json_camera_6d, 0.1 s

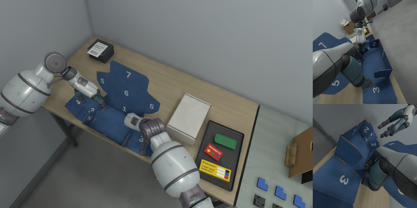R -92 103 1047, 14 16 98, -86 -47 20, 0, tips 23 45 132, 28 64 135, 9 57 77. L -305 -3 990, 1 56 83, -96 -23 16, 54, tips 21 -7 153, 21 -109 155, 8 -54 93. Base. Camera 987, 8 -54 -84
{"right": {"position": [-0.092, 0.103, 1.047], "rotation": [-0.492, 0.867, -0.071, -0.859, -0.471, 0.203], "gripper": 0.000, "thumb": [0.023, 0.045, 0.132], "index": [0.028, 0.064, 0.135], "middle": [0.009, 0.057, 0.077]}, "left": {"position": [-0.305, -0.003, 0.990], "rotation": [-0.283, 0.794, -0.538, -0.959, -0.231, 0.164], "gripper": 0.054, "thumb": [0.021, -0.007, 0.153], "index": [0.021, -0.109, 0.155], "middle": [0.008, -0.054, 0.093]}, "base": [0.000, 0.000, 0.000]}

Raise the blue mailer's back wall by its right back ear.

{"right": {"position": [-0.089, 0.111, 1.061], "rotation": [-0.494, 0.865, -0.089, -0.858, -0.469, 0.209], "gripper": 0.000, "thumb": [0.027, 0.064, 0.123], "index": [0.032, 0.047, 0.123], "middle": [0.009, 0.056, 0.079]}, "left": {"position": [-0.338, -0.024, 1.000], "rotation": [-0.452, 0.728, -0.516, -0.891, -0.345, 0.295], "gripper": 0.054, "thumb": [0.021, -0.007, 0.153], "index": [0.021, -0.109, 0.155], "middle": [0.008, -0.054, 0.093]}, "base": [0.000, 0.000, 0.000]}
